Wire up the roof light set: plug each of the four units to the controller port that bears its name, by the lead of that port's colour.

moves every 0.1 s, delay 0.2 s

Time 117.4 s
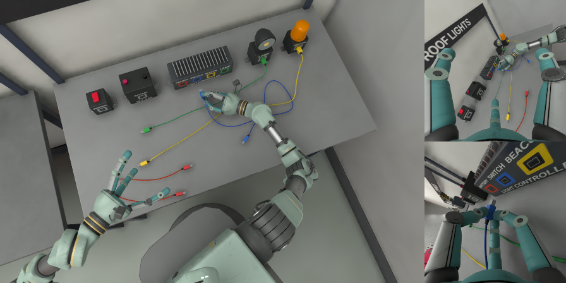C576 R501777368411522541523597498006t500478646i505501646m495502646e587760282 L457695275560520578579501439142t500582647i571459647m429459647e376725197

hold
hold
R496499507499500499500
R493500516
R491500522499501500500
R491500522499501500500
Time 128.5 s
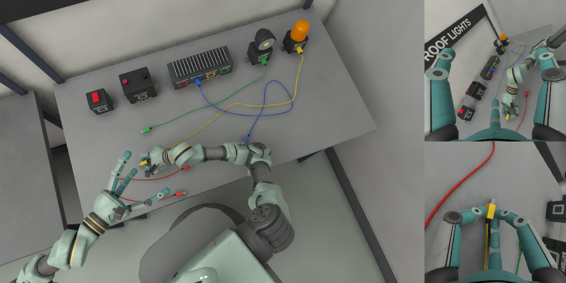C576 R440781302430571507482473595011t500475647i507503648m493504648e549761300 L457695275560520578579501439142t500582647i571459647m429459647e376725197

R500492499t500518491i476487481m524487481
R501483499t500519491i476487481m525487481
R501476499i476487481m525487480
R501473499t500519491i475487480m526487480
R500477499t500520490m526486479
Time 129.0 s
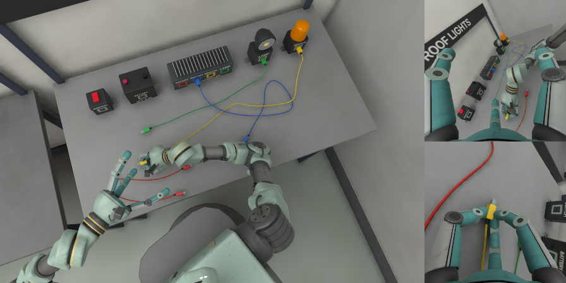C576 R440778302430571507482473595007t500477646i505502646m495502646e547760301 L457695275560520578579501439142t500582647i571459647m429459647e376725197

R500484499i474486479m527486478
Rt500521490i474486478
Ri473486478m528485477
Ri473486477
Rt500522489i472485476m529485476
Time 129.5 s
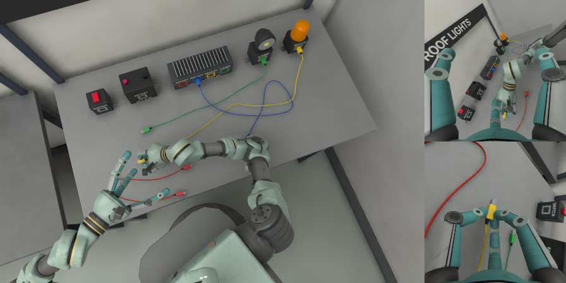C576 R440770302430571507482473595007t500477646i505502646m495502646e546757304 L457695275560520578579501439142t500582647i571459647m429459647e376725197

hold
R502496501499502501500t500523488i471485474m530484474
R505490503495504503500t500524488i470484474
R510483507491507505500m530484473
R514476510486510507500e518496502
R519474514484512509500e523496501
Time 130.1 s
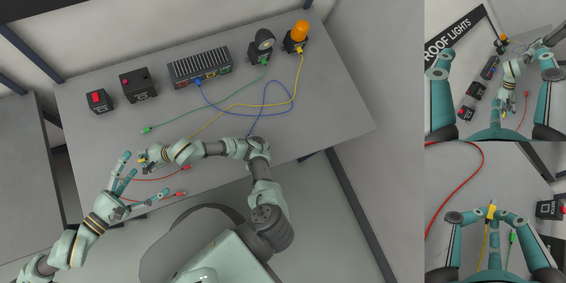C576 R441768303428569506487477596006t500477646i505501646m495501646e548756305 L457695275560520578579501439142t500582647i571459647m429459647e376725197

R522474517483513509500e528495501
R526477519483513509500
R528478521482512509500
R530481523482512510500
R532483525482513510500
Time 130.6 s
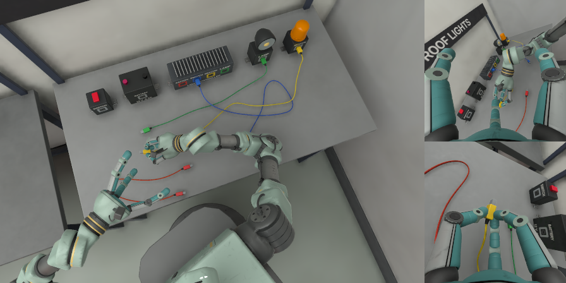C576 R451758310420560504506501600006t500477646i505501646m495501646e560754305 L457695275560520578579501439142t500582647i571459647m429459647e376725197

R534487526483513509500
R536489527483513509500e541492488
R537491528483513509500e541492486
R538493530482513509500e539492484
R539496531482513509500
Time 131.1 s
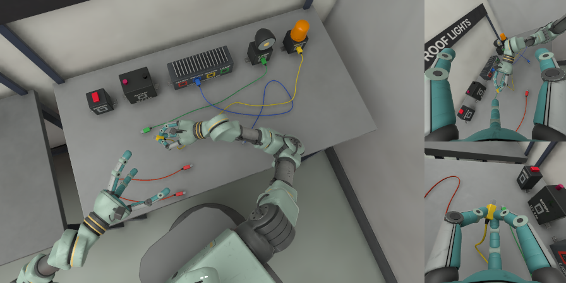C576 R465752321413550506523529593006t500477646i505501646m495501646e579750301 L457695275560520578579501439142t500582647i571459647m429459647e376725197

R539498532483513509500
R540501532483513509500
R539503532483513510500e527496482
R539506532483513510500e521500482
R538508532483513509500e516503482
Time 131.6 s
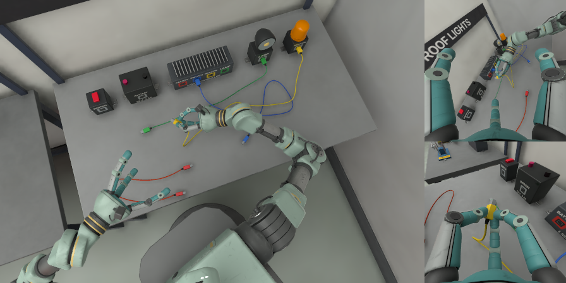C576 R482752335409540511533555577006t500477646i505501646m495501646e594745294 L458695275560520578579501439142t500582647i571459647m429459647e377725197

R538509532483513509500e511504484
R536511532482513509500e507507485
R535514532482513509500
R533516532482513509500
R531518531483513509500
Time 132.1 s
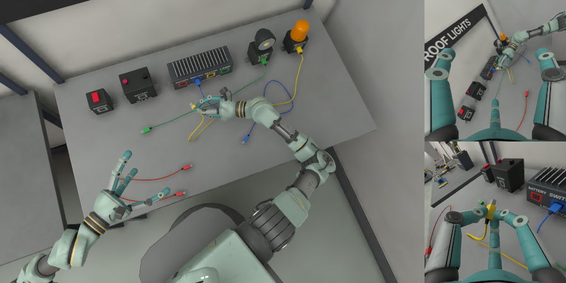C576 R498757350407530519536577552006t500477646i505501646m495501646e600747286 L458695275560520578579501439142t500582647i571459647m429459647e377725197

R528520531483513509500
R526523529483513509500
R523524528483513509500
R520526527483513509500
R517528526482513509500
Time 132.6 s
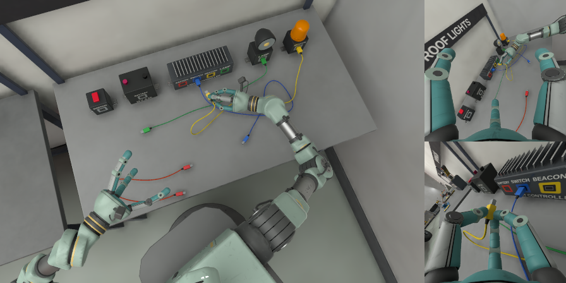C576 R510766363408524530531592524006t500477646i505501646m495501646e597752283 L458695275560520578579501439142t500582647i571459647m429459647e376725197

R513527523484512508500
R509523518487510506500
R505516512491507504500
hold
hold
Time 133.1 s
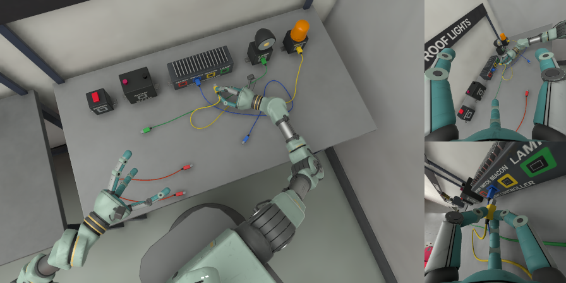C576 R516777373410521539522598499006t500477646i505501646m495501646e592756284 L458695275560520578579501439142t500582647i571459647m429459647e376725197

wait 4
R500498498
hold
hold
R496498507499500501500
R492499515
R490500521498499501500
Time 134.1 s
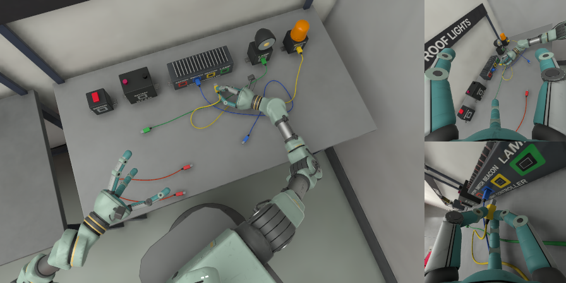C576 R516778374411521540522598497006t500477646i505501646m495501646e591756284 L458695275560520578579501439142t500582647i571459647m429459647e376725197

R490500521
R492499518
R494498512
R497498508
R498498505
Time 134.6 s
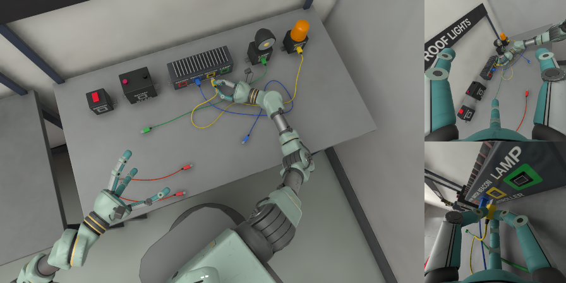C576 R512778382410521539520598495006t500477646i505501646m495501646e583755292 L457696275560520578579501439142t500582647i571459647m429459647e376725197

R498498504
R498498504
R498498504
R498498504
R498498504
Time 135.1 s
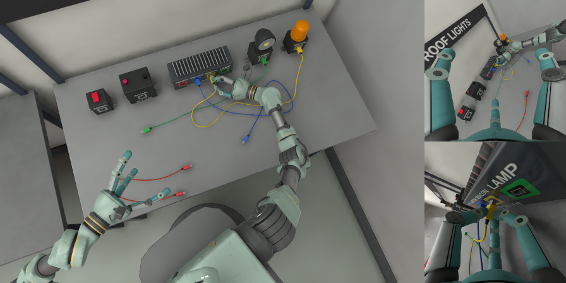C576 R511778385410521539521598495006t500477646i505501646m495501646e581755294 L458695275560520578579501439142t500582647i571459647m429459647e376725197

hold
hold
hold
R498498503
R496498505
R495498507
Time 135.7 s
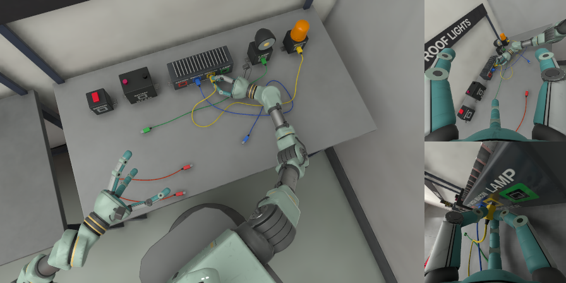C576 R511778386410521539521598495006t500477646i505501646m495501646e580755295 L458695275560520578579501439142t500582647i571459647m429459647e376725197

R494497508
R495497508
R495498506
hold
hold
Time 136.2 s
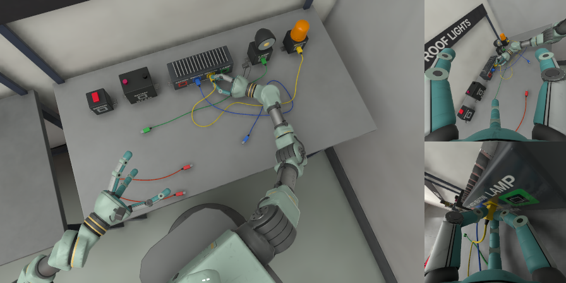C576 R510778387410521538521598495006t500478645i504502646m495501646e578754297 L458695275560520578579501439142t500582647i571459647m429459647e377725197

R498498501
R500498499
R501498497
R501498496
hold
hold
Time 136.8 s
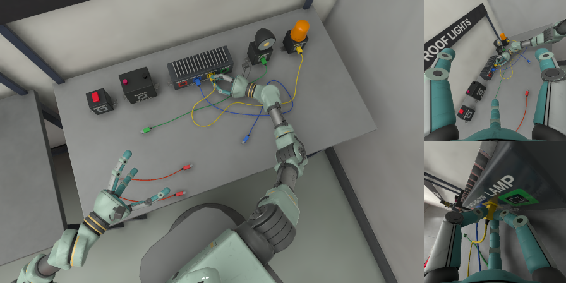C576 R511778387410521539521598495006t500478646i505502646m495501646e579755296 L457696275560520578579501439142t500582647i571459647m429459647e376725197

hold
Rt500505497i486493490m515493489
R500498497t500488500i505504501m495504501
Rt500487499
Rt500487499
Rt500498500
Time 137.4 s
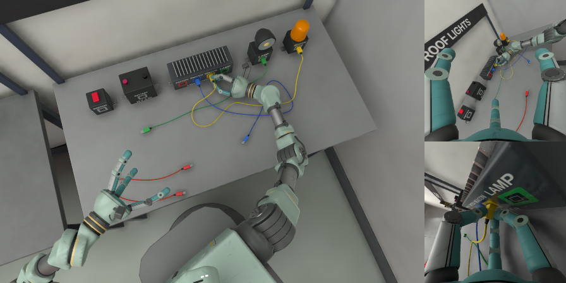C576 R511778387410521539521598495013t500472645i507503646m493503646e580755296 L457695275560520578579501439142t500582647i571459647m429459647e376725197

Rt500504502i501501500m499501500
Rt500506502
hold
hold
hold
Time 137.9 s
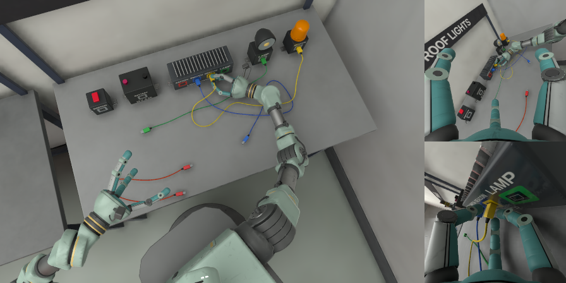C576 R511778387410521539521598495020t500469647i510506647m490506647e580755296 L458695275560520578579501439142t500582647i571459647m429459647e376725197

R513497493
R525493487
R529478479502495499500
R522461474503490498500
R509454473506484497500
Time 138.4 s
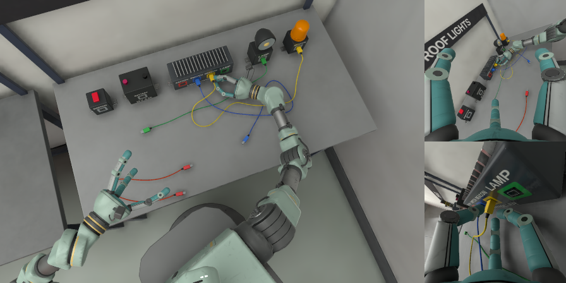C576 R517777383410521538521598495020t500470647i510506647m490506647e586754292 L457696275560520578579501439142t500582647i571459647m429459647e376725197

R496457474507481497500
R485465475510479497500
R478471476511478497500
R473476477513479497500
R470480477514480497500
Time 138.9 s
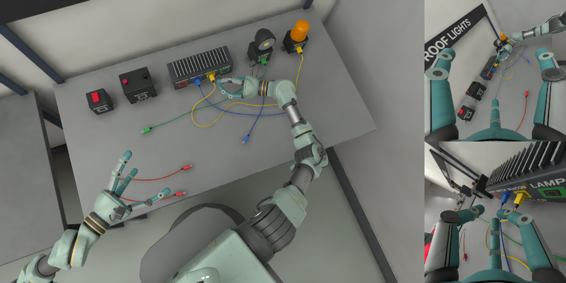C576 R515760372404522516525596513020t500470647i510506647m490506647e593745295 L457695275560520578579501439142t500582647i571459647m429459647e376725197

R466484478515481498500
R464487479516481498500
R461490479517482498500e471504516
R460492480518482497500e469505515
R460495480518483497500
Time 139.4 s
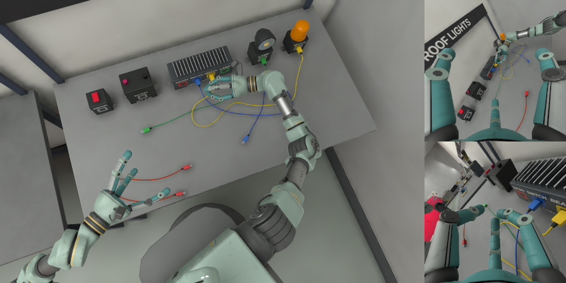C576 R501754363404526493521589540020t500470647i510506647m490506647e585744302 L458695275560520578579501439142t500582647i571459647m429459647e376725197

R460497482518484497500
R461499482519485497500
R461501483519485497500
R462502483519485496500
R463503484519485496500
